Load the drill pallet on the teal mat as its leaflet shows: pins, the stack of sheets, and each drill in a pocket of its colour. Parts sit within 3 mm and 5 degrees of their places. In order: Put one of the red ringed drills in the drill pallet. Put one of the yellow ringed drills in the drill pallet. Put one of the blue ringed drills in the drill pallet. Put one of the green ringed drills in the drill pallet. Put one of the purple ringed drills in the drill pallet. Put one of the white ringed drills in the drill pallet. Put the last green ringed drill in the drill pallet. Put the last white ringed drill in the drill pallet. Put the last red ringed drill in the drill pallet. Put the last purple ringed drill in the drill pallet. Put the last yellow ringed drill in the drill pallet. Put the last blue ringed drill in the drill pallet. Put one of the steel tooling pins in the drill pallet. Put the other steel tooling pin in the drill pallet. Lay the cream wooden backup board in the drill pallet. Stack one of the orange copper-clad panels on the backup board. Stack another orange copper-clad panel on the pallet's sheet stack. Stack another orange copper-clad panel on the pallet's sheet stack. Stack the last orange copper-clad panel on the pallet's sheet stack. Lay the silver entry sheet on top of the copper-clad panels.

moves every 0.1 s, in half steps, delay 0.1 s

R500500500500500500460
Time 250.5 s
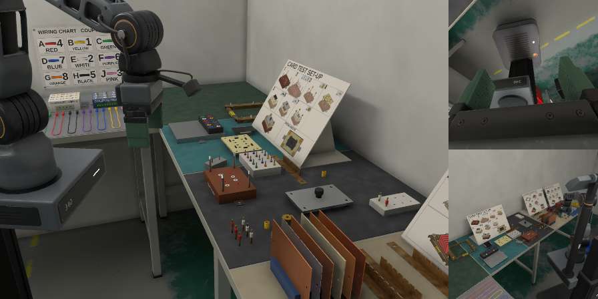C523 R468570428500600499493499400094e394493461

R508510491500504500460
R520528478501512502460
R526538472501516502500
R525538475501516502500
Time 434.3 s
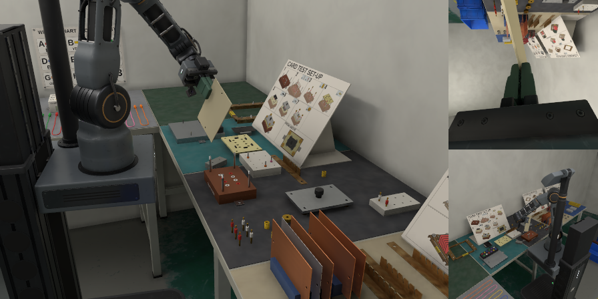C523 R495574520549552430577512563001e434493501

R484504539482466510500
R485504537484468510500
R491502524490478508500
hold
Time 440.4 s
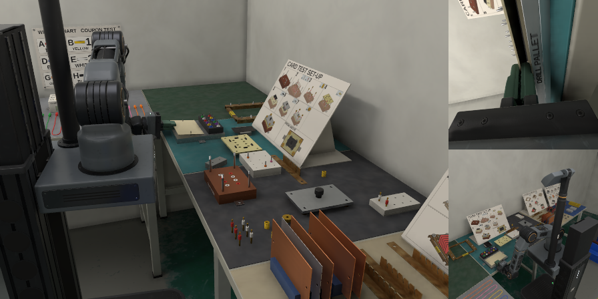C523 R455630611594511533490599496001e414546563

R500500500500500500510
R502500499500500500506
R500500500
R497498499
R492498496
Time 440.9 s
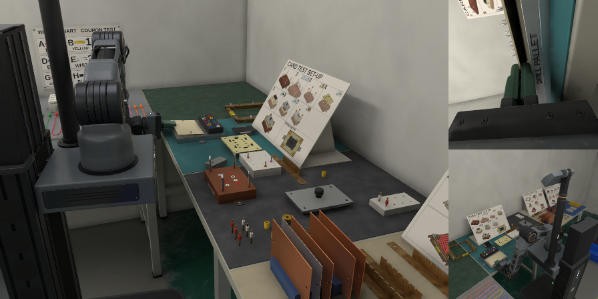C523 R455630611594511533490599497005e414546563

R488500496
R485500494
R484498495
R481486494
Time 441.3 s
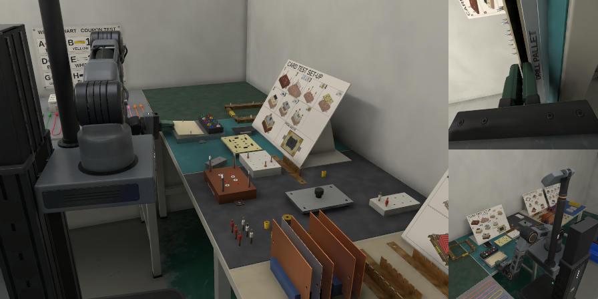C523 R453630610594511533490599496004e412546562

R476464491
R478434491
R485404494
R497388491
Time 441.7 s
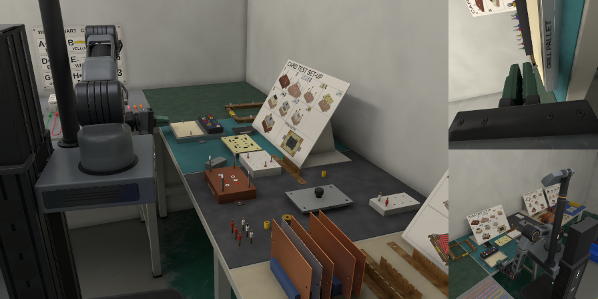C523 R448621608594511533490599496004e410535557

R504388482
R512404468505508502512
R523432456513518506500
R532462445518526511500
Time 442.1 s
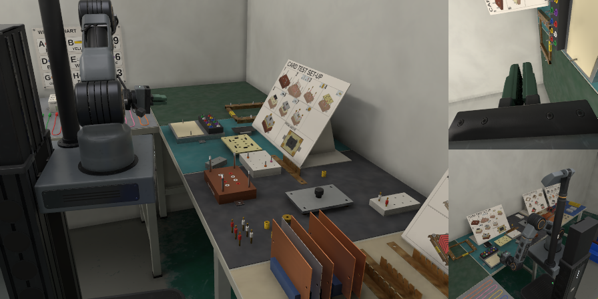C523 R450599604595512530488599499004e413519547

R539482434522530514500
R542494424523532513500
R545500421523532513500
R546500423523532511500
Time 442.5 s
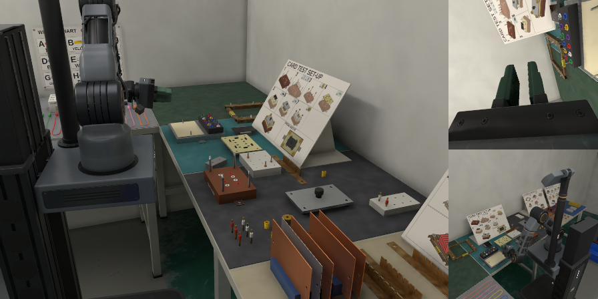C523 R457596592598517515481597515016e416514543

R541500429522532507500
R539502434522532503500
R537502435522534503500
R535500435522534503500
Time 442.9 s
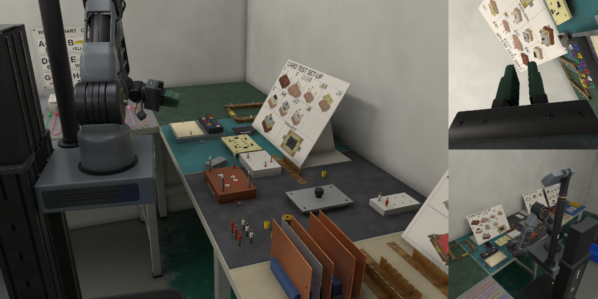C523 R466596576598522495481592535016e421510539

R535500435522534503500
R536502437522534501500
R534502438522534501500
R532500440522534501500
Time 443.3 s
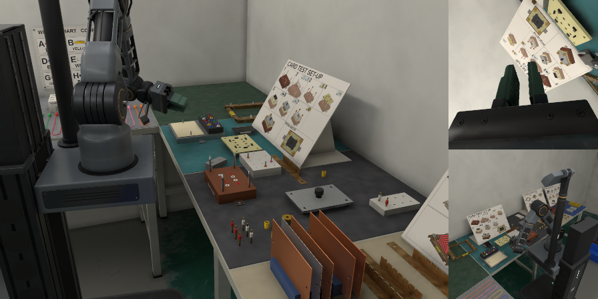C523 R473596563593526476490584553016e426507536

R528500446520532497500
R525500449519534494500
R523500450517534494500
R526500451519536494500
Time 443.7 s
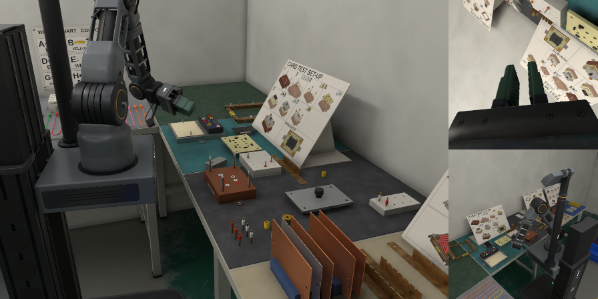C523 R479596551586530458506575566016e432506534

R526500451519536494500
R524500452519534494500
R524500452519534494500
R524500452519534494500
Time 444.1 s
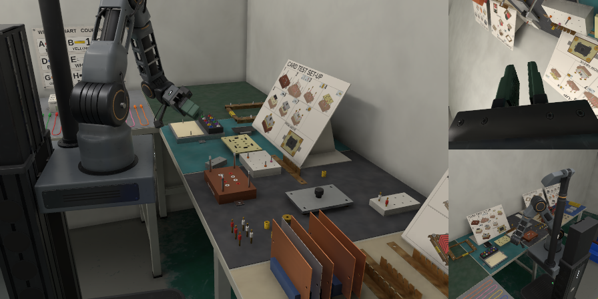C523 R485596540573534440529563572016e439504530

R524500454519534494500
R522502454516534492500
R519500457516534490500
R518500460515534489500
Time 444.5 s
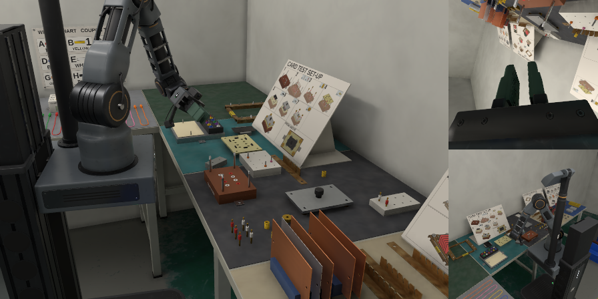C523 R490596530558539428550552569016e444503526

R518500460514536487500
R520500459513536487500
R519500462513536487500
R519500462513536487500
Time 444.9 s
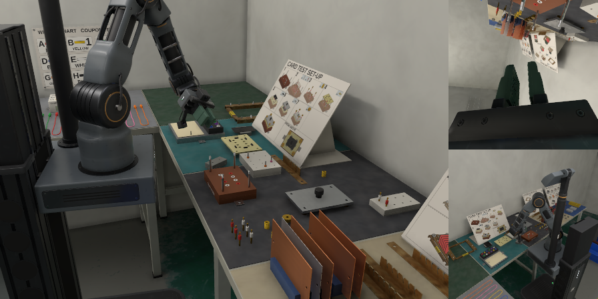C523 R494596522542542420571540558016e449503523

R519500462513534487500
R519502462512534485500
R517502463514534485500
R519502462514536487500
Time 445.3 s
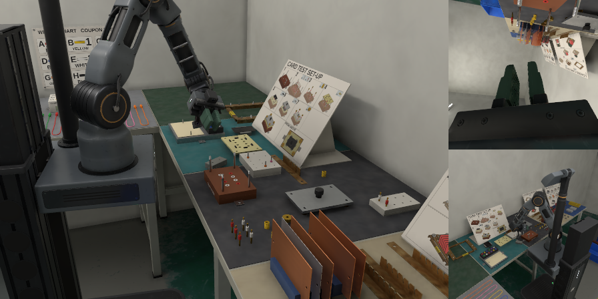C523 R498597514525547415587527541016e454503519

R519500464513534487500
R519500464513534487500
R517500464510534486500
R517500464507536485500
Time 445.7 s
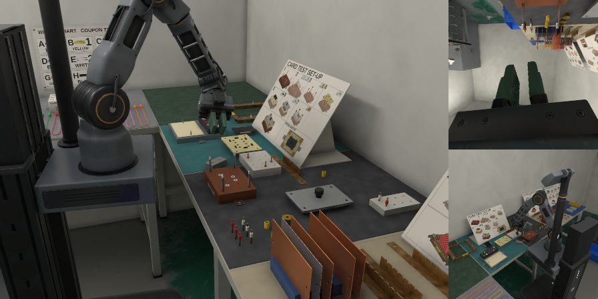C523 R501597507510553416596517522016e457503515

R517502464507536483500
R519500464507536483500
R519500464507534483500
R519500464507534483500
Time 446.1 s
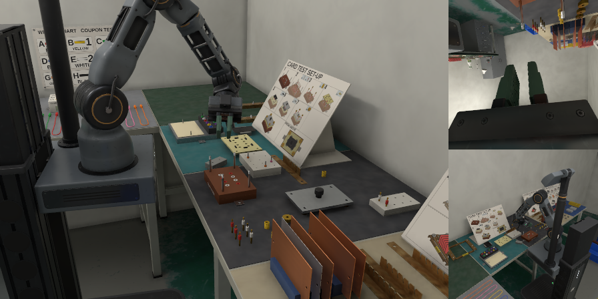C523 R506597498493558419600503494016e462504510

R520500466507536483500
R520500466505536484500
R520502466505534484500
R514502474504526486500
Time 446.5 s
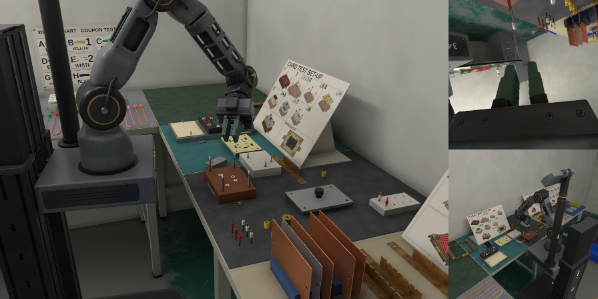C523 R510597491480563425594492468016e466504505

R506500487504514492500
R501500497501504497500
hold
hold
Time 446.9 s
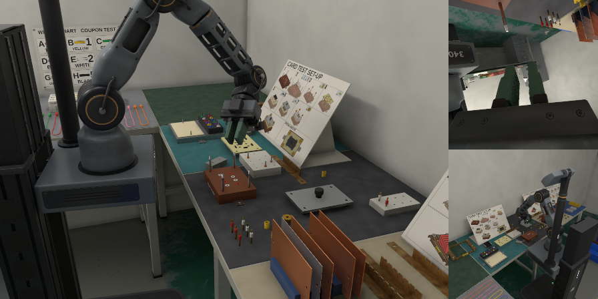C523 R511597488476565428590488459016e467504504

hold
R508500487502514493500
R518500473506528485500
R524502464507536483500
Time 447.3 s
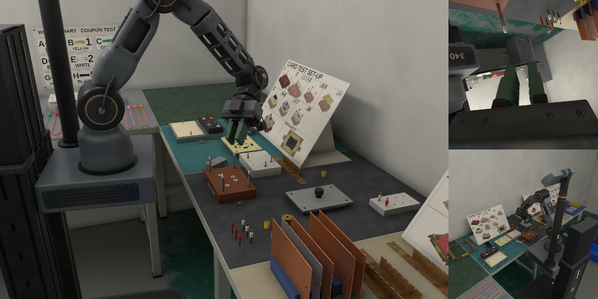C523 R513597486473568432586484451016e468505502

R521500463505536484500
R521500463502534482500
R523500463502536482500
R524502464502536482500
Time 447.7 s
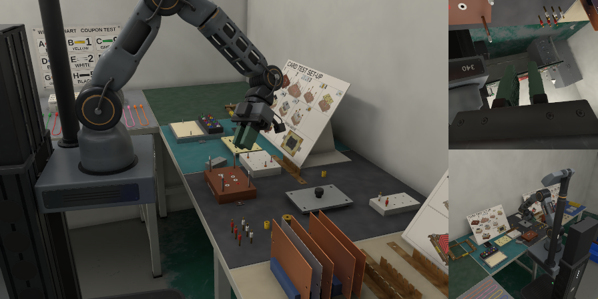C523 R517597479466573440570477432016e470506498

R524502464501536483500
R523500463501536483500
R523500463501534483500
R523502463502534482500
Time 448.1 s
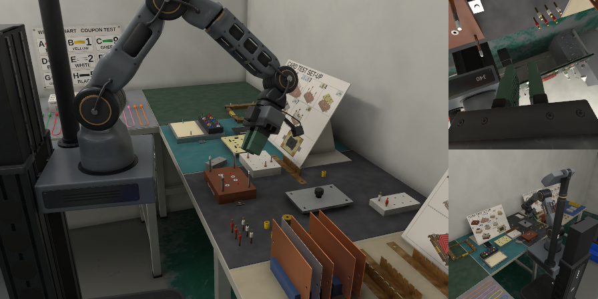C523 R522598471461578451546471416016e473507493

R525500462502536482500
R526500464501536483500
R526502464501536483500
R527502461501534483500
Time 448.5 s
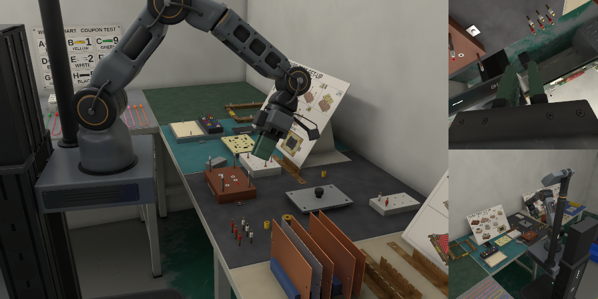C523 R527598464460583462519467407016e476509487

R528500459501534483500
R528500457501536483500
R529500456501536483500
R529502456501536483500
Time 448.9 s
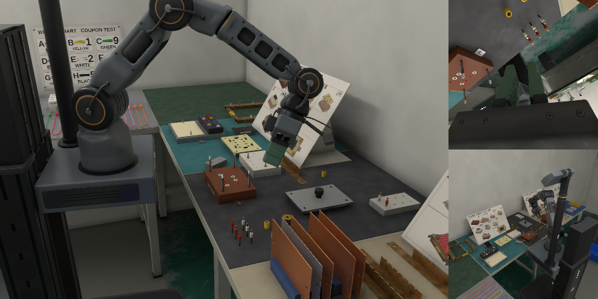C523 R534598454463589474487468406016e479513480

R530500458501536483500
R528500459501536483500
R530500458498536482500
R530502458499534484500
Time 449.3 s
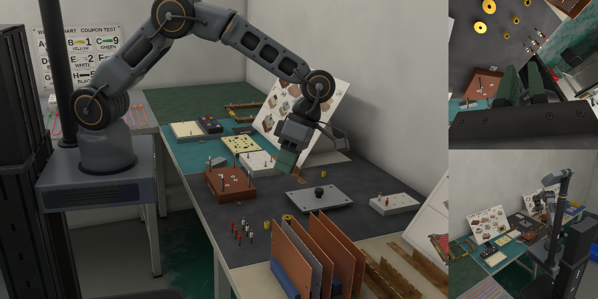C523 R540598445468593483459471413016e481516474

R532500457501536483500
R531500454501536483500
R533500453501536483500
R533500453502534482500
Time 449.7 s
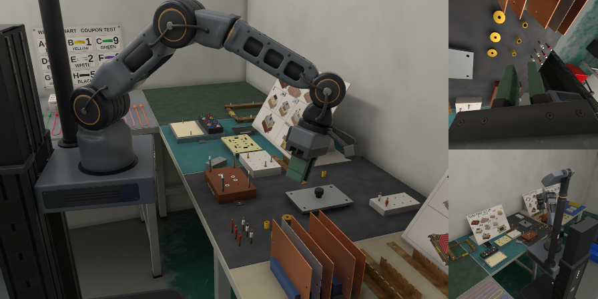C523 R547598436477597491435478428016e484521468

R534500452502534480500
R534500450502536480500
R534500452502536482500
R533502455502534482500
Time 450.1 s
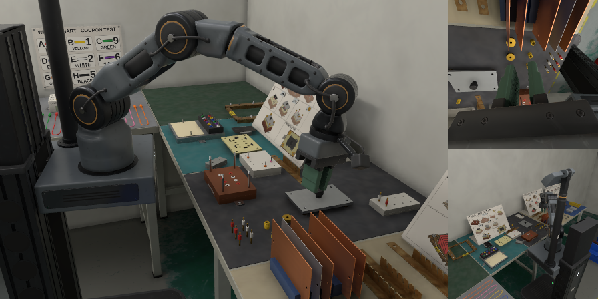C523 R554598426488599498416489446016e486527462

R531506456501534483500
R527516461501532485500
R523526469500526487500
R516538478499514492500
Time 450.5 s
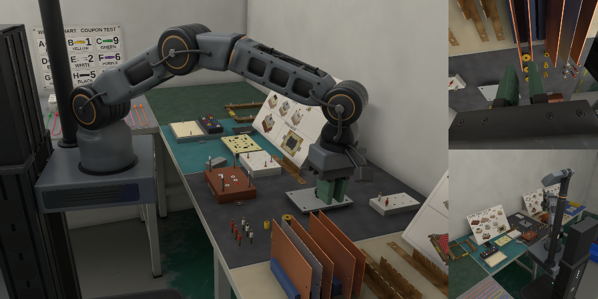C523 R559601417498600500406498467016e487533457

R508540487
R502528495
hold
hold
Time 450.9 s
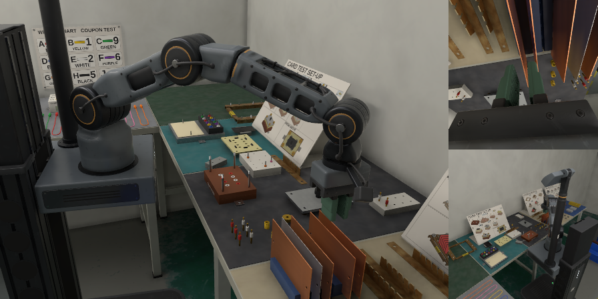C523 R561607416500600500405500468016e488536455

hold
R501516502
R501530502
R501536502
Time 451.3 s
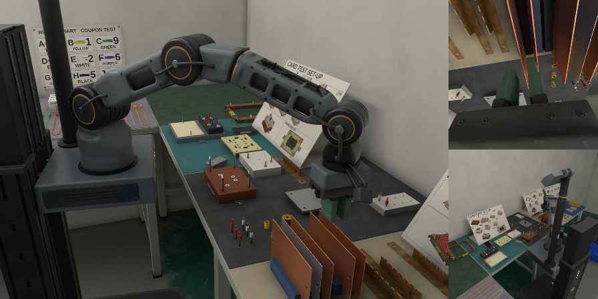C523 R560609416500600500405500468016e489536455

R500530500
R498518501
R500506500
hold
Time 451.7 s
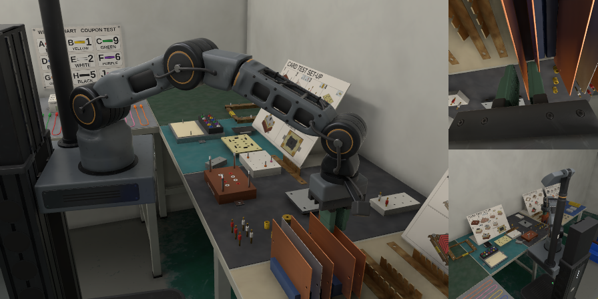C523 R560614416500600500405500468016e490538455

R500500500500500500484
hold
hold
hold
hold
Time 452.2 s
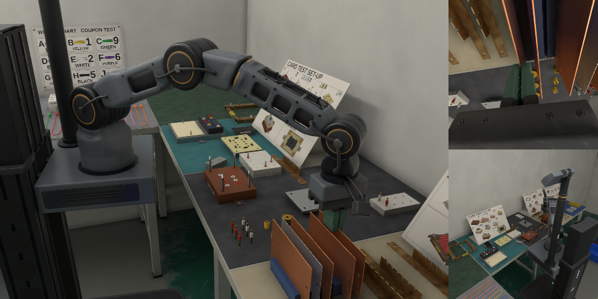C523 R561614416500600500405500468001e490538455

hold
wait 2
R500472500
R500440500
R498412501
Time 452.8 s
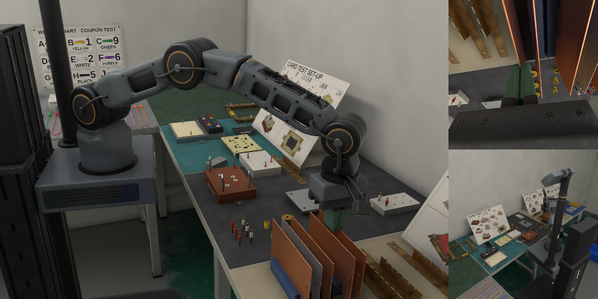C523 R561611416500600500405500468000e489536455

R498404501
R500398500
R499398503500498500500
R490418514499490504500
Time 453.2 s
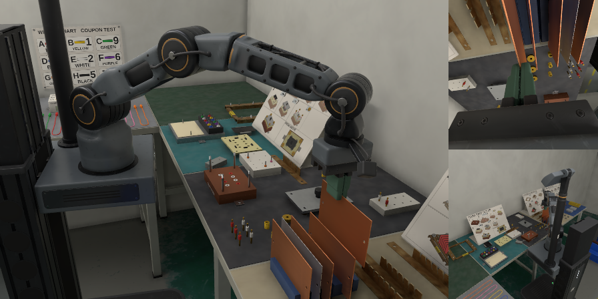C523 R561590416500600500405500468000e486531457

R482440527499482509500
R475466538496474514500
R469482546495468516500
R467490551495464516500
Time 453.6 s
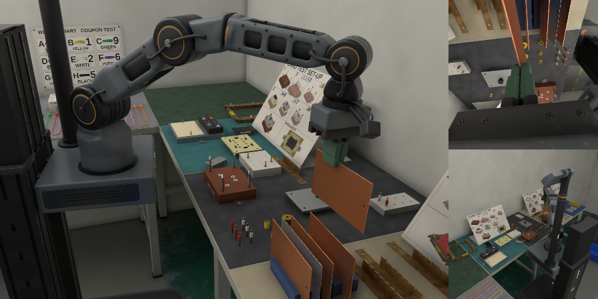C523 R557580421495600498410495458000e484526460

R467490551497464516500
R466490550497466516500
R466490550495466516500
R466490550495464516500
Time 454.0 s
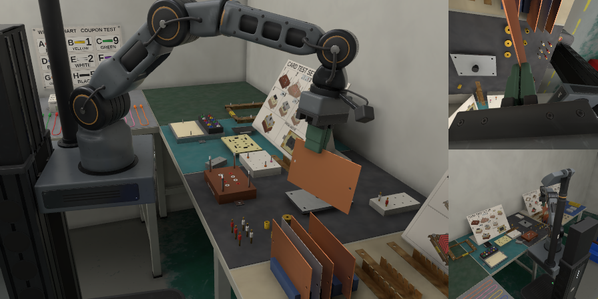C523 R550578431485599492425483436000e480517467

R468490549495464516500
R469494546497464516500
R471494546497464516500
R471494544497466516500
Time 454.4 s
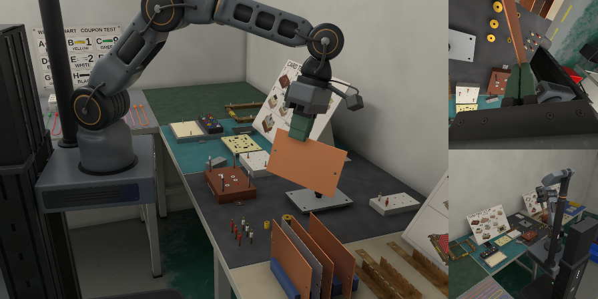C523 R543576443476595483449472418000e475510476

R471494544497466516500
R471494546497464516500
R473494545497464516500
R472494543497464516500
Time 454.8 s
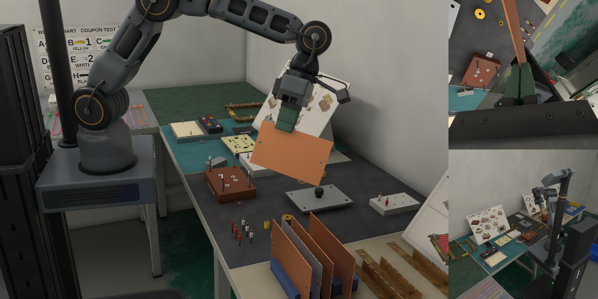C523 R537575451471592475472466410000e471507480

R472494543496464514500
R472494543496464514500
R472496543497464516500
R474496541495464516500
